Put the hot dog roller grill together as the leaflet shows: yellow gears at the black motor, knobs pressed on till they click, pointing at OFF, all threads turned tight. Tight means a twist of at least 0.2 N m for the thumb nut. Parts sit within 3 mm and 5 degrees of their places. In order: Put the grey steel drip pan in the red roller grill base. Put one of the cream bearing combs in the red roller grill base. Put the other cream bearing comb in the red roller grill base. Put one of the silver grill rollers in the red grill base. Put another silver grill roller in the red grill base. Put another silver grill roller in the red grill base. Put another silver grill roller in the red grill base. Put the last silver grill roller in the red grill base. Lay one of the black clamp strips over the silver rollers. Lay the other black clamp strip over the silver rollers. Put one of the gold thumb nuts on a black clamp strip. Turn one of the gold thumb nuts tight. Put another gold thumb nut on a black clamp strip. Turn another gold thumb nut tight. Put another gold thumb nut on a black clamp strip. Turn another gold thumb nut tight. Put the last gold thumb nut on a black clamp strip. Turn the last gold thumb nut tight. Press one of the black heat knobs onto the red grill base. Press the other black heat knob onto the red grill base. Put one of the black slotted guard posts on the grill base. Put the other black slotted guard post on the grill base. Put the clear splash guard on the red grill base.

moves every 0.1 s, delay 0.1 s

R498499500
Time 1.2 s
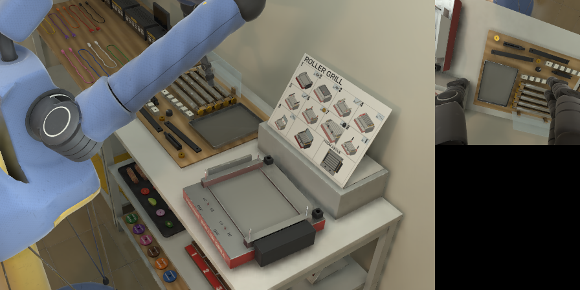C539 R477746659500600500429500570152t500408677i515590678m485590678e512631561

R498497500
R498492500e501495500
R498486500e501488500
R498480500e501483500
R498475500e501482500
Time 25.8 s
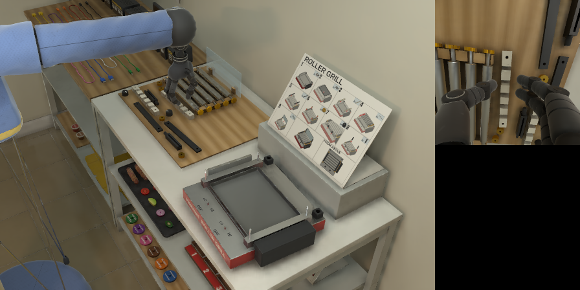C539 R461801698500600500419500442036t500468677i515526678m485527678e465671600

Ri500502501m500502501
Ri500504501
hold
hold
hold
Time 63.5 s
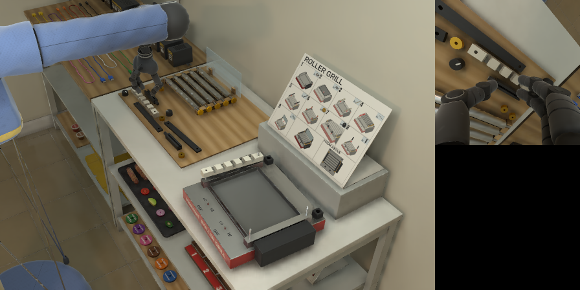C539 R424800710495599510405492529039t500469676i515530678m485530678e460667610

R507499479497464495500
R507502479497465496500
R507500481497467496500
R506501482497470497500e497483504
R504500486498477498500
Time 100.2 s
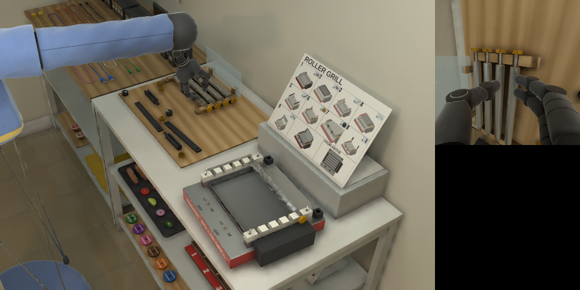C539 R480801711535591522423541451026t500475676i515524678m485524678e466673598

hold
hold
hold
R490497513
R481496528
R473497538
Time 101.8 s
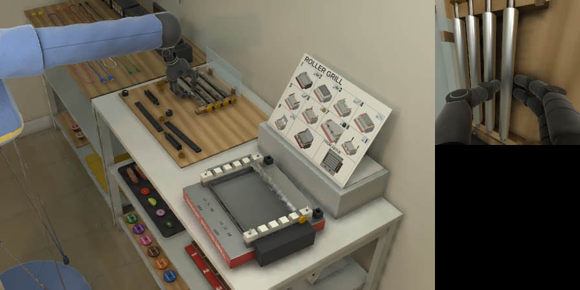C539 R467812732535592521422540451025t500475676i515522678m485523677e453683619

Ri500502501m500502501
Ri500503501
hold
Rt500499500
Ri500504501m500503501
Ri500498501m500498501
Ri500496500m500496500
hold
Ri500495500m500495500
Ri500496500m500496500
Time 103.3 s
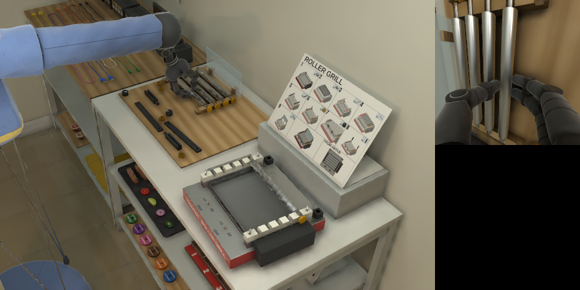C539 R467813732535592521423540451019t500476676i515517678m485517678e453683619

R499461499t500523491i500481493m500482493
R503446490
R507441479e517463477
R512447465i500481492e521465466
R516456455500501500500e523470457
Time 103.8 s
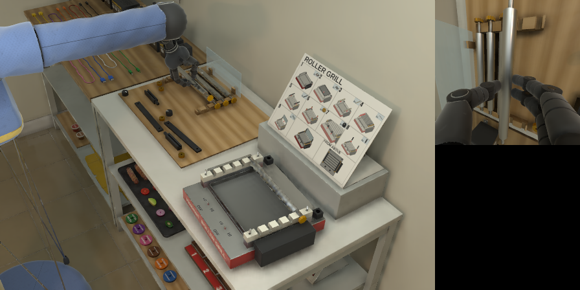C539 R469790726535591522423541451018t500477676i515517678m485517677e462666608

R519467447500501499500
R521473444
R521480441
R522484440500501500500e518489441
R522488439500502499500e515492441
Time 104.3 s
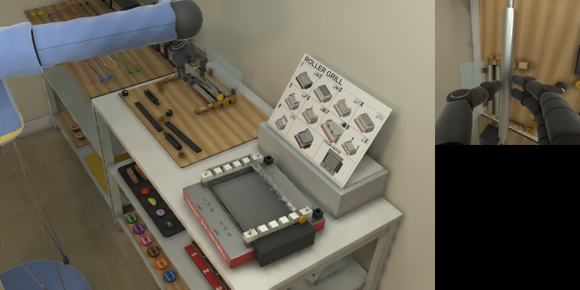C539 R480776696536591522423542452018t500477676i515517678m485517677e474656577

R522490438e512493439
R521494438e509496436
R522495439500501499500e506499435
R522496439e503500435
R522499438e500503434
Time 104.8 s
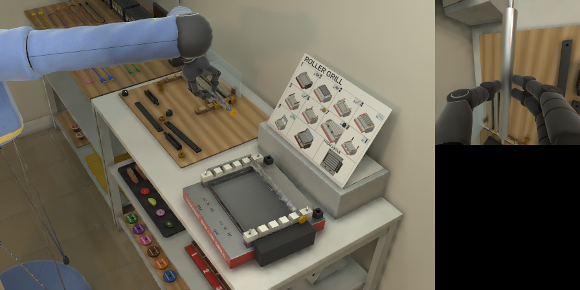C539 R493772663538590522423544455018t500477676i515517678m485517677e478653542

R522500439500501500500e497504435
R522501439500501499500e494505437
R522501439500501499500e491506437
R521502439500501499500e487509435
R521504439500501499500e484510437
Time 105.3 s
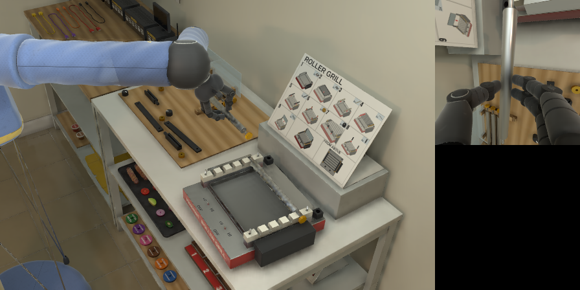C539 R506774629539590522422545456018t500477676i515517678m485517677e475655507

R521504439501501499500e481509438
R522504439e480508442
R522505438500501499500e477510444
R521506439e475511447
R521506440501501499500e473510449
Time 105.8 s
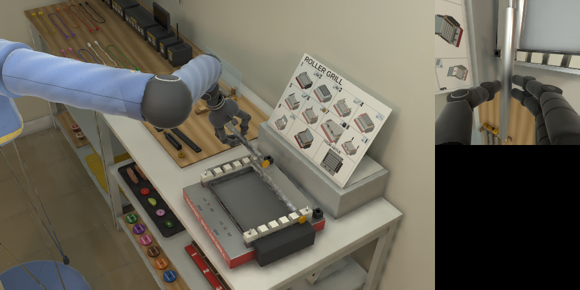C539 R519778596540589522422546457018t500477676i515517678m485517677e463660476

R521507439501501499500e473508453
R521508439500501498500
R521508441500501498500
R519507446
R514505457
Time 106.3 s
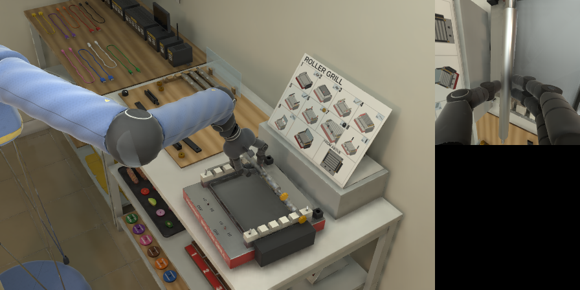C539 R531783563542588522422547459018t500477676i515517678m485517677e449664453

R509503471501501499500
R504501485
hold
hold
hold
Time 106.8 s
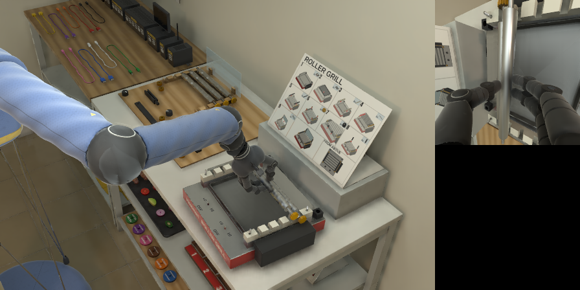C539 R535785552543588523422548460018t500477676i515517678m485517678e445665448

hold
hold
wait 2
R498497501
hold
hold
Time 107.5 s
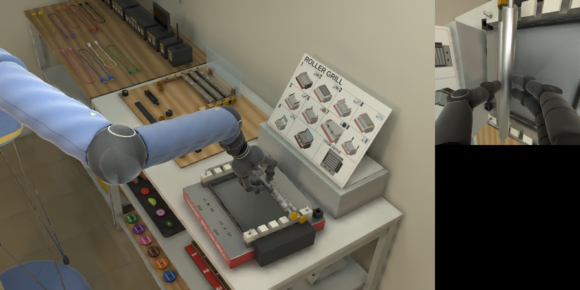C539 R535785553543588522422548460018t500477676i515517678m485517678e445665448

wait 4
R498507500499500500500t500522491m500481492
R498515501
R498516501
R498511500
R498509499
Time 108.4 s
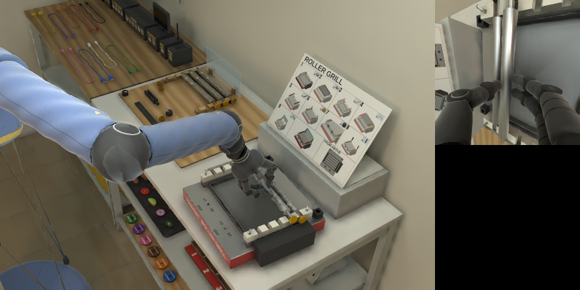C539 R535792553542588521422547459018t500477676i515517678m485517677e447666451

R498507500500500500500e505500506
Re505497505
R498499501
hold
hold
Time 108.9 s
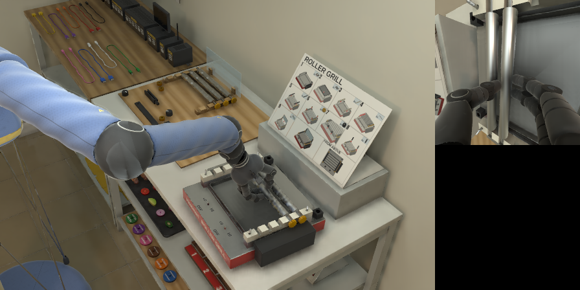C539 R535795553542588521422547459018t500477676i515517678m485517677e448666452

R499499500t500517493i500486494m500486494
Rt500506498i500495498m500495498
Rt500499500i500501500m500501500
Rt500498500i500502500m500502500
Ri500502500m500502500
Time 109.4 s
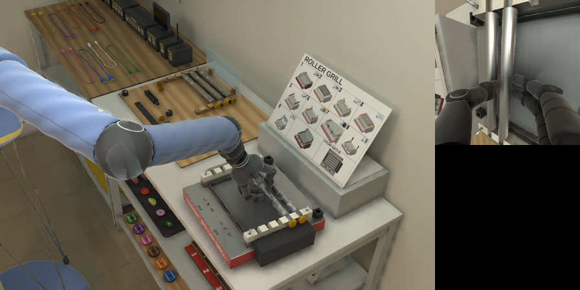C539 R535795553542588521422547459021t500475676i515518678m485519678e448666452

Rt500499500
R499496501i500501500m500501500
R497482500
R496467500
R495462505t500501500i500502500m500502500
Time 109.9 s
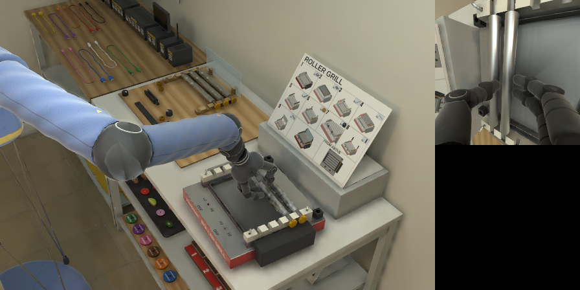C539 R535788553542588522422548459024t500474676i515520678m485520678e446665450

R494464514t500502500i500504500m500503500
R490473532t500501500m500503500
R487480549499499501500
R484489559m500502500e530491539
R483494562499499501500e530490544
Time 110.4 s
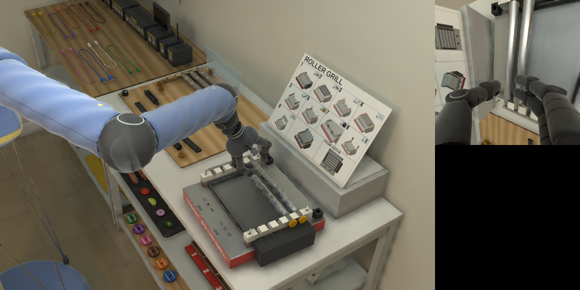C539 R529776572542588522422547458026t500475676i515524678m485523678e453662459

R482499562e532493549
R481501562500499501500e530495551
R480503562500499501500e528495554
R481505561500499501500
R481507561
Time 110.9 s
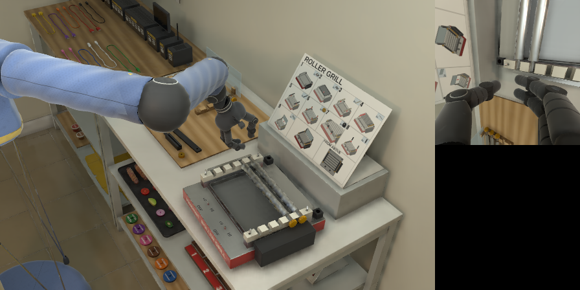C539 R520778605540589522422545457026t500475676i515524678m485524678e469658488

R481508561500499501500e521502559
R482508561499499501500e518501562
R482508561e515505562
R481509561500499500500e512507561
R481509561500499501500e508507561
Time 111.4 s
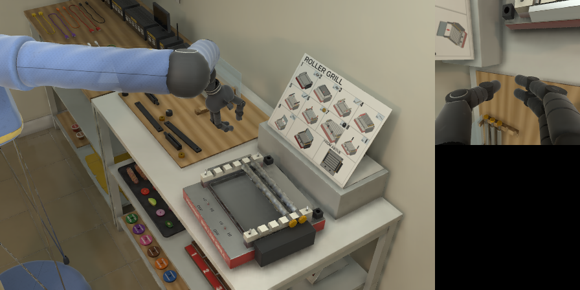C539 R511783638538590521422544455026t500475676i515524678m485524678e478659522

R482510560500499501500e505510560
R482510560e502511560
R481511560500499500500
R481513560
R482512560500499500500
